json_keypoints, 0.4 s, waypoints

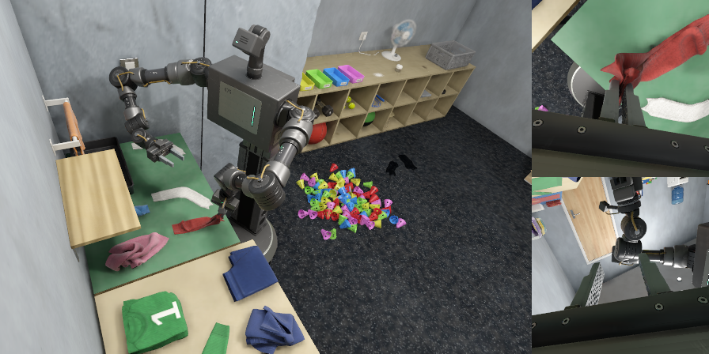R 390 -112 1066, 0 100 0, -100 0 0, 49. L 356 121 869, 2 -13 -99, 20 -97 13, 6. Base. Camera 1138 690 2058, -65 -32 -69, -56 81 15
{"right": {"points": [390.1, -232.4, 1066.1, 424.9, -112.5, 1066.0, 355.7, -112.4, 1066.0]}, "left": {"points": [353.2, 136.9, 988.0, 358.7, 108.7, 870.8, 353.3, 134.2, 867.3]}, "base": [0.0, 0.0, 0.000]}

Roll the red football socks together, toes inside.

{"right": {"points": [390.3, -232.6, 1105.2, 425.1, -112.7, 1105.1, 355.9, -112.6, 1105.1]}, "left": {"points": [352.7, 137.2, 1027.5, 357.5, 111.9, 909.8, 353.4, 131.3, 907.2]}}
